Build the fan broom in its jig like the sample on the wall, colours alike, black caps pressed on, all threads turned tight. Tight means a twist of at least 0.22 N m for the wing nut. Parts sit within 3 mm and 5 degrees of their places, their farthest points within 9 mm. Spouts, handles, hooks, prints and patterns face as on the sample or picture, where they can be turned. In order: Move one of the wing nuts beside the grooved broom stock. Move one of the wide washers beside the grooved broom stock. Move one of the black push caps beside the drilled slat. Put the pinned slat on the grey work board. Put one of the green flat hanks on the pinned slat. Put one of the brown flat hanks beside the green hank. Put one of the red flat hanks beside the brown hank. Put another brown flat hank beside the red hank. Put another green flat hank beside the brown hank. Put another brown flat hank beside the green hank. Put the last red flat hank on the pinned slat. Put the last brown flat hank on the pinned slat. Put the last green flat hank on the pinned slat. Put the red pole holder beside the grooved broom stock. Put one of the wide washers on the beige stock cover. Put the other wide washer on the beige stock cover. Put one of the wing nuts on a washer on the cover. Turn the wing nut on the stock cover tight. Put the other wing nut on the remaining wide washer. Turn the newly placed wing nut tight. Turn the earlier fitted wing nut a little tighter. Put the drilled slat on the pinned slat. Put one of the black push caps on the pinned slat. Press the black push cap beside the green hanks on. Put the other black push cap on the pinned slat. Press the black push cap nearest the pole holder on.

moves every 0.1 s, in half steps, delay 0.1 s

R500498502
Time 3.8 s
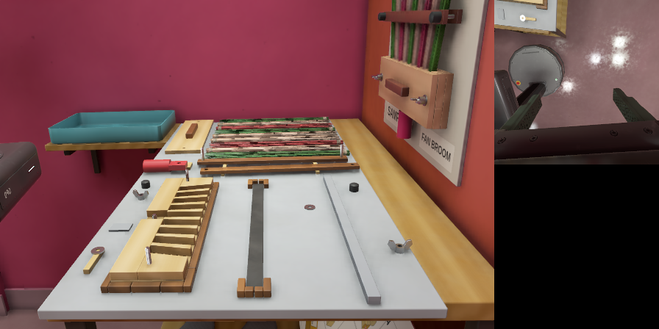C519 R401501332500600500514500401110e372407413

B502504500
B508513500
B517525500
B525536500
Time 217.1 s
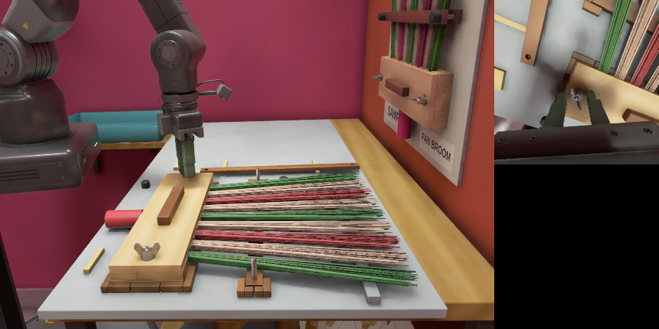C519 R467570442500600500541500409031e441426464

R498498501500500500469
hold
hold
hold
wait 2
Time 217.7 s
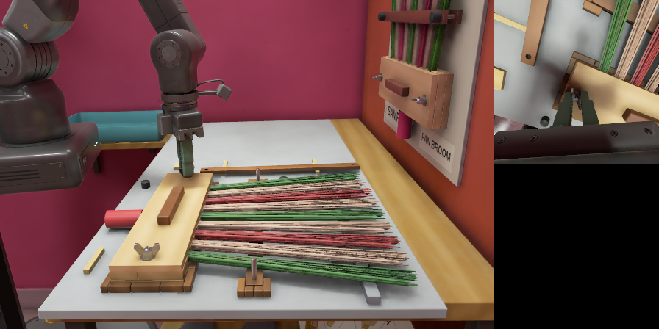C519 R467570442500600500541500409012e441425464

R500500500500524500500
R500500502500568500500
R500500500500602498500
R500500500500612498500
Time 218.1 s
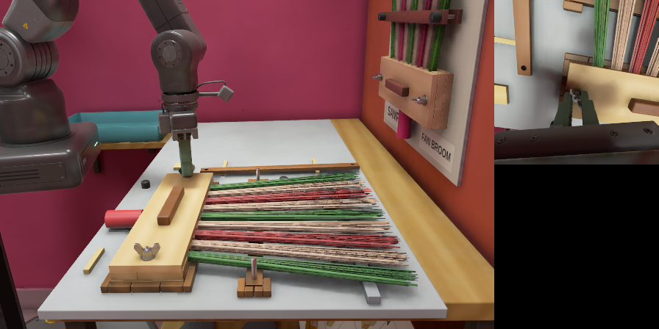C519 R467570442500600500500500400012e441426464

R500500500500614500500
R500500500500614500500
R500500500500614500500
R500500500498614500500
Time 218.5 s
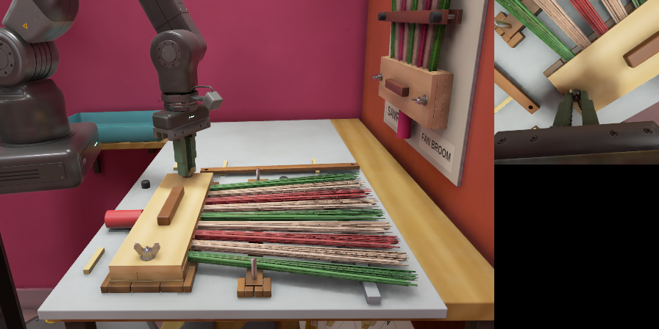C519 R467570442500600500427500432012e441426464

R498500500498616500500
R498500500500616500500
R498500500500616500500
R498500500500616500500
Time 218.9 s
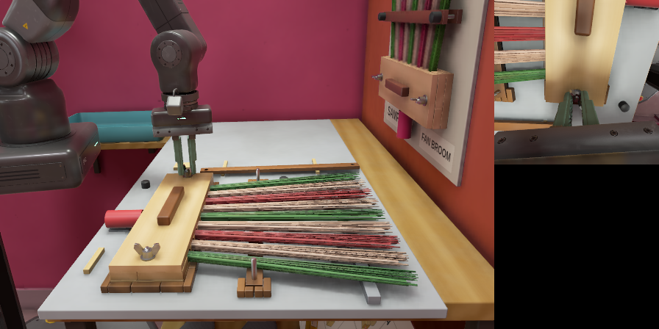C519 R467570442500600500400500508012e441426464

R498500500498590500500
R498500500498546500500
R498500500500516500500
hold
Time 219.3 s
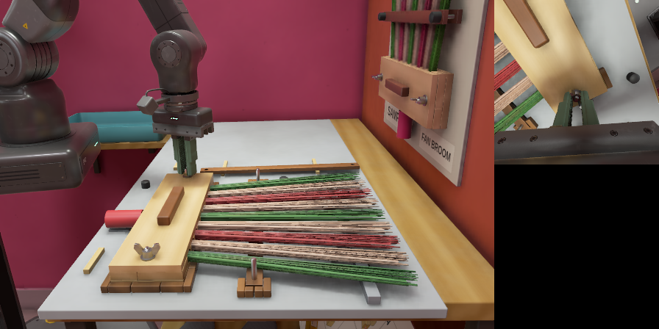C519 R467570442500600500411500546013e441426464

hold
hold
R498500500500548500500
R498500500500594500500
R498500500500612500500
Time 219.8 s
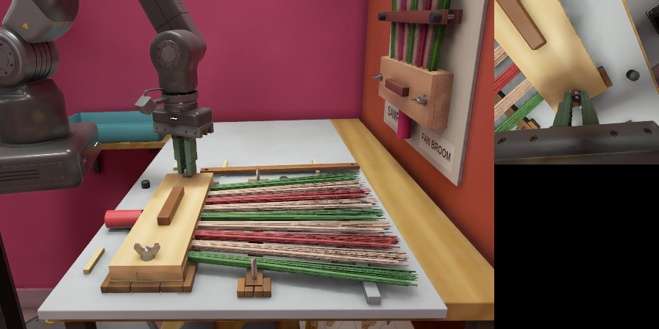C519 R467570442500600500424500565013e441426464

R498500500500608500500
R498500500500570500500
R498500500500530500500
hold
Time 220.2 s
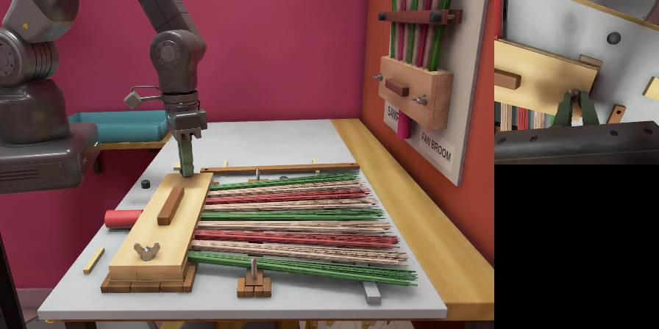C519 R467570442500600500472500596013e441426464

hold
R498500500500536500500
R498500500500564500500
R498500500500550500500
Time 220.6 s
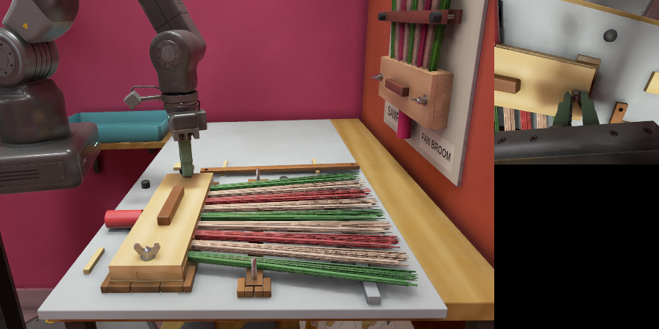C519 R467570442500600500487500599013e441426464

R498500500500524500500
hold
hold
R498500500500506500518
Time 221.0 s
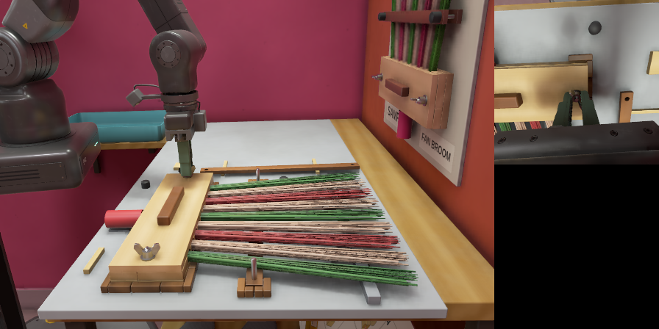C519 R467570442500600500501500600013e441426464

hold
hold
hold
R500496502
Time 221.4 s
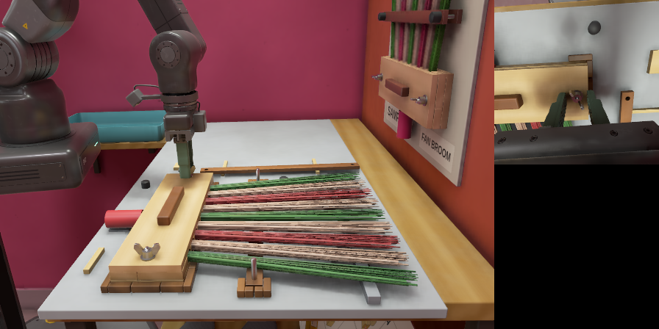C519 R467570442500600500503500600031e441426464

R498480501
R500462502500496500500
R511460507500474500500
R525470515498448500500
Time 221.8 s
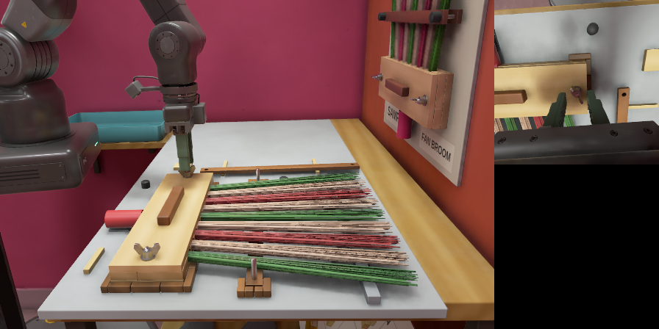C519 R468564442500600500496500600031e436422466

R536484519498430500500
R540492520500422500500
R542498521500418500500
R542500521500418500500
